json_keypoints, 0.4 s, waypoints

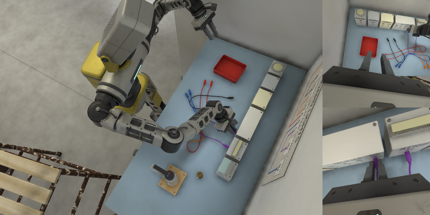R 559 5 46, 55 -9 -83, -16 -99 0, 11. L 332 360 285, 59 -19 -79, -31 -95 0, 27. Base. Camera 525 -426 1274, -27 32 -91, 92 37 -14
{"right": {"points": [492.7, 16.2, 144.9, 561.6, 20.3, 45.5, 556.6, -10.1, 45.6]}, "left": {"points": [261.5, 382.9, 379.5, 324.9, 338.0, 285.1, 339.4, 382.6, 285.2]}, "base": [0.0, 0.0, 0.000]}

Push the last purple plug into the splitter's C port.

{"right": {"points": [492.7, 15.9, 144.6, 562.4, 14.8, 46.4, 559.1, -5.3, 46.4]}, "left": {"points": [263.4, 383.0, 378.9, 326.7, 338.1, 284.4, 341.1, 382.7, 284.5]}, "base": [0.3, 0.0, 0.000]}
